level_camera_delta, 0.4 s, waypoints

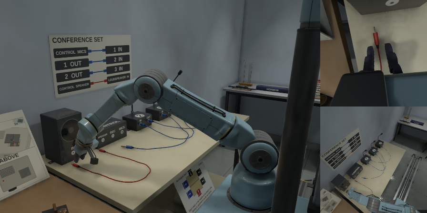R -353 522 994, -42 88 23, 49 0 87, 24. Base. Camera 568, 0 27 96, 100 0 0

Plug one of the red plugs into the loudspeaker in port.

R486528508500500500500
